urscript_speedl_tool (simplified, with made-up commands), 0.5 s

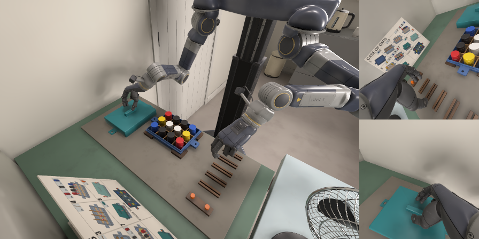R -241 555 665, -25 91 -33, -79 1 62, 37, tips 15 21 124, 23 73 126, 6 73 125, -10 40 66, -21 39 60. L 166 491 356, 0 100 0, 89 0 45, 52, tips 15 -13 124, 24 -80 126, 6 -80 125, -10 -40 66, -22 -39 59. Base. Camera 656, 1 70 72, 100 -2 0

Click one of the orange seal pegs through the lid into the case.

right: speedl(in_tool([-0.018, 0.003, 0.038, -0.01, -0.02, 0.00]), a=5)
right: rq_move(192)
right: set_thumb([0.000, 0.015, 0.000])
right: set_index([0.000, -0.017, 0.000])
right: set_middle([-0.002, -0.012, 0.000])
right: set_ring([0.000, 0.000, 0.000])
right: set_little([0.000, 0.000, 0.000])
left: speedl(in_tool([-0.050, -0.057, 0.043, 0.00, 0.00, -0.33]), a=5)
left: rq_move(147)
left: set_thumb([0.000, -0.010, 0.000])
left: set_index([0.000, 0.013, 0.000])
left: set_middle([0.000, 0.012, 0.000])
left: set_ring([0.000, 0.000, 0.000])
left: set_little([0.000, 0.000, 0.000])
set_base([0.000, 0.000, 0.000])
